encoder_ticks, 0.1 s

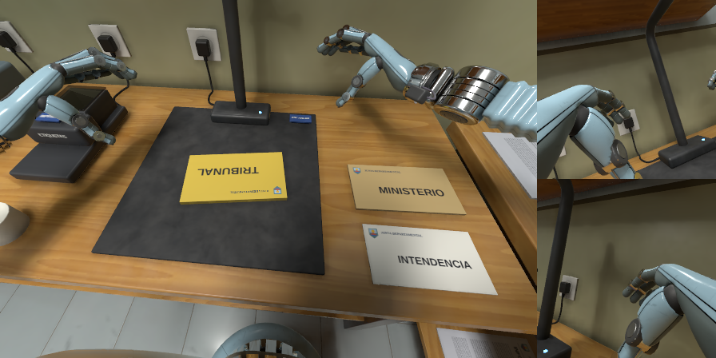R joints 67 76 -62 104 37 0 79, 651 -93 153, 16 66 -74, 83 32 46, 108, tips 16 24 126, 25 155 127, 7 155 128, -11 156 123, -28 156 103. L joints -51 90 41 118 -138 -17 -113, 491 324 157, 38 -52 -77, -84 15 -52, 108, tips 16 -25 127, 25 -155 128, 6 -155 127, -11 -156 123, -28 -154 104. Torso joints 280. Camera 159 7 407, 60 6 -80, 9 -100 0
2813,2912,1341,3229,2472,2053,2942,108,16,24,126,25,155,127,7,155,128,-11,156,123,-28,156,103,1469,3071,2515,3394,479,1854,760,108,16,-25,127,25,-155,128,6,-155,127,-11,-156,123,-28,-154,104,280

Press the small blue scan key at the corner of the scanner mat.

2855,2984,1288,3261,2491,2091,2967,108,16,23,126,25,155,127,6,156,128,-11,156,123,-28,156,103,1472,3071,2512,3394,480,1856,758,108,16,-23,127,25,-155,128,6,-155,128,-11,-156,123,-28,-156,104,280
